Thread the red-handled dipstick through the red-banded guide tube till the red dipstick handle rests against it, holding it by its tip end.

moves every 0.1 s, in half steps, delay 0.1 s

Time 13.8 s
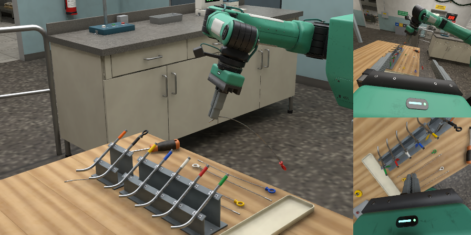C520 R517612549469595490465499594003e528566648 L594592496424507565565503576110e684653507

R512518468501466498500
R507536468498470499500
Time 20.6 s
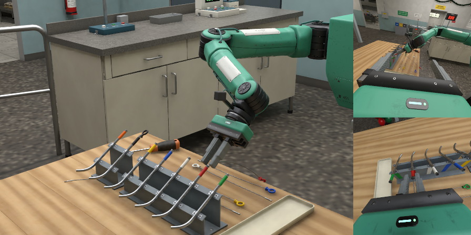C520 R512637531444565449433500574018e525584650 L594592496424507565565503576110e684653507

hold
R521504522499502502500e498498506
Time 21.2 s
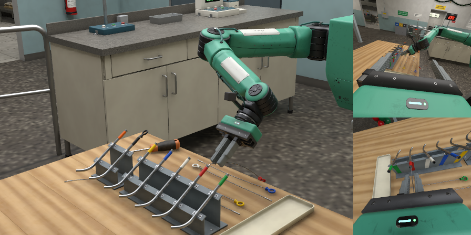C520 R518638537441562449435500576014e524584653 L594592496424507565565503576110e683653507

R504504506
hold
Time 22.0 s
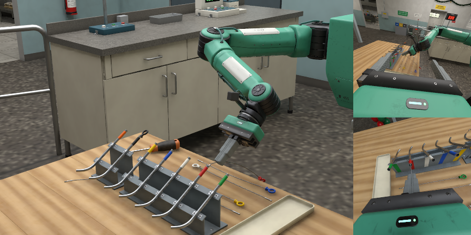C520 R519639538440562449435500576000e524584653 L594592496424507565565503576110e684653507

R499498502501500498500
R496498500504498495500
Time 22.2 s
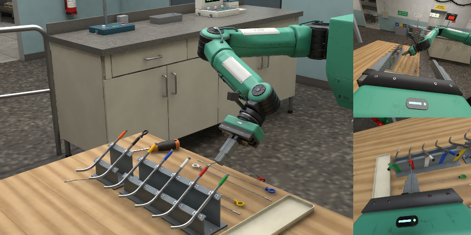C520 R519639538440562450435500576000e524584653 L594592496424507565565503576110e684653507

R494496498508498491500
R494494498509498489500
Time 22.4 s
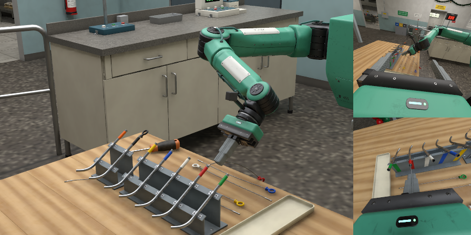C520 R519639538442565450435500576000e524584653 L594592496424507565565503576110e684653507

R494494498509498489500
R494496498508500491500
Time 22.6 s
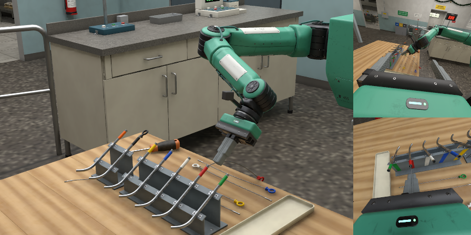C520 R518639537445569453434500575000e524583652 L594592496424507565565503576110e684653507

R494496498508500491500
R494496498508498491500
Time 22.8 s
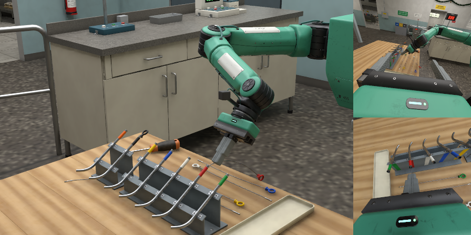C520 R518639537448573455434500575000e524582651 L594592496424507565565503576110e684653507

R494496498508498491500
R494496498508498491500
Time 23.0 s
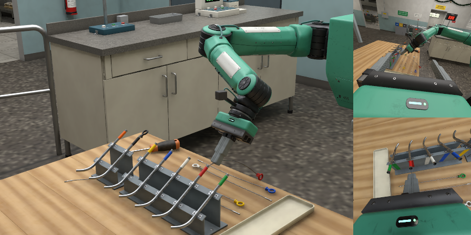C520 R517638536451576457433499575000e525582651 L594592496424507565565503576110e684653507

R493496497508500491500
R493498497507500490500
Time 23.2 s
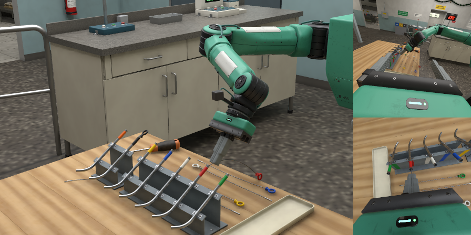C520 R516638536454579459433499574000e525581649 L594592496424507565565503576110e684653507

R494498498507498490500
R496498498508498492518
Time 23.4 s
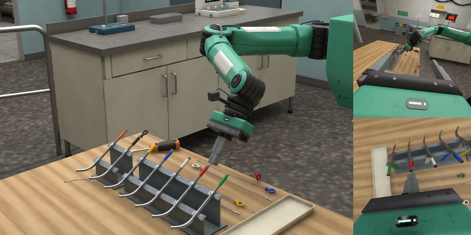C520 R515638535457582461433500574000e525581648 L594592496424507565565503576110e684653507

R498498499
hold
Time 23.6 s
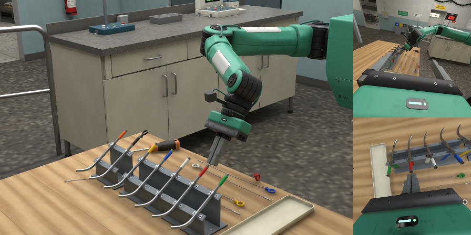C520 R515638534460584463432500574012e526581647 L593592496424507565565503576110e684653507

hold
hold
hold
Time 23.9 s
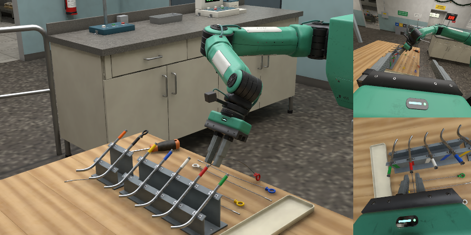C520 R515638534460584463432500574018e526581647 L594592496424507565565503576110e684653507

R521504522489502510500
R541508542479502524496
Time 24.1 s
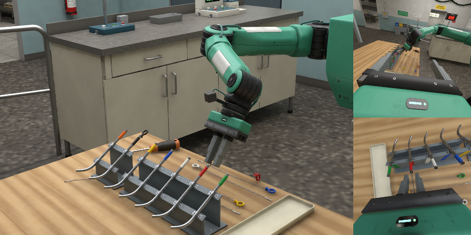C520 R515638535459583463433500574018e526581647 L594592496424507565565503576110e684653507

R544506545475502528500
R530502531476502526500
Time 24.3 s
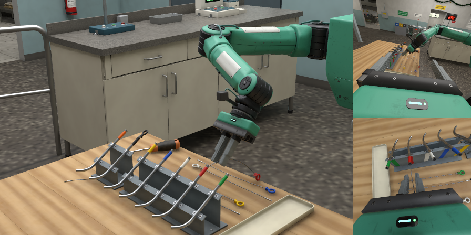C520 R520639540450575456433499574014e524581652 L594592496424507565565503576110e684653507

R516502513484502517500e497512507
Re500500500
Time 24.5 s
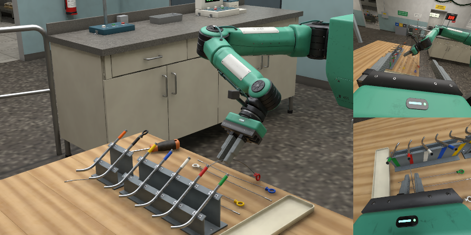C520 R523640542444566451434500575014e523583655 L594592496424507565565503576110e684653507

hold
R501498503500500500486
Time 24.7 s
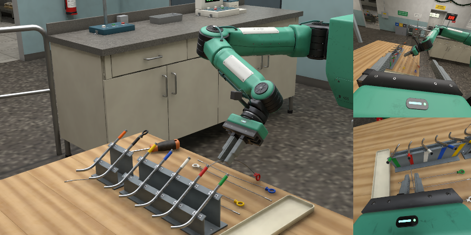C520 R523640542442565450434500575014e523583655 L593592496424507565565503576110e684653507

hold
hold
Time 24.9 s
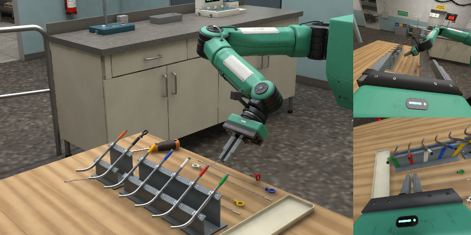C520 R523640542442565450434500575001e523583655 L593592496424507565565503576110e684653507

R501498503
R499496502501500498500
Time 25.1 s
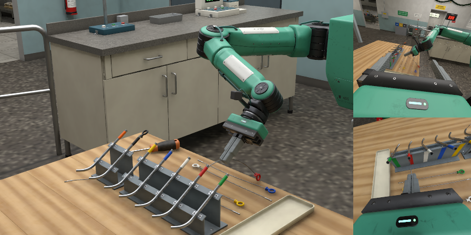C520 R523640542442565450434499575001e523583655 L594592496424507565565503576110e684653507

R490494493506498492500
R480490485513498484500
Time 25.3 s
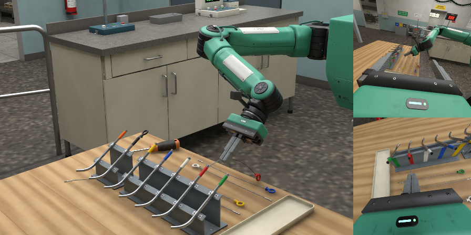C520 R523640542443566451434500575000e523583655 L594592496424507565565503576110e684653507

R474490480518498479500
R475494478519498480500
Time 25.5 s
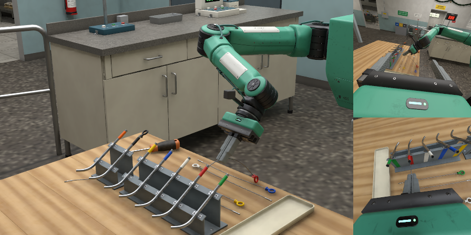C520 R520639539449573454433500575000e524582654 L594592496424507565565503576110e684653507

R474496480520498478500
R478496480518498477518
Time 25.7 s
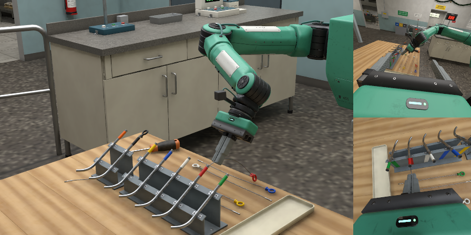C520 R517639537455580460433499574000e525580651 L593592496424507565565503576110e684653507

R487498490513498486500
hold
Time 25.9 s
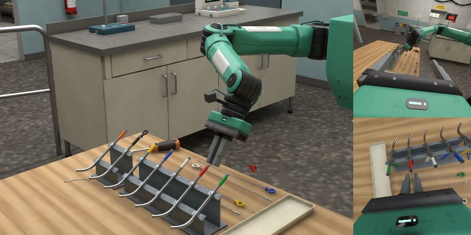C520 R515639535462585465432500574019e526580647 L593592496424507565565503576110e684653507

hold
hold
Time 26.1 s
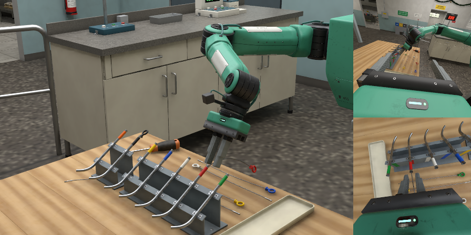C520 R515639535463586466432500573019e526580646 L594592496424507565565503576110e684653507

hold
hold
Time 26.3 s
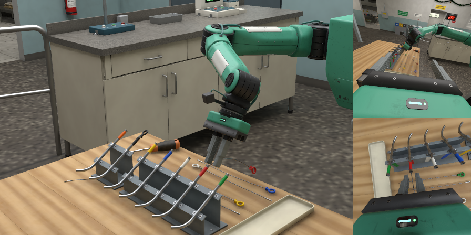C520 R515639535462586465432500573019e526580646 L594592496424507565565503576110e684653507

hold
R519500521489500510500
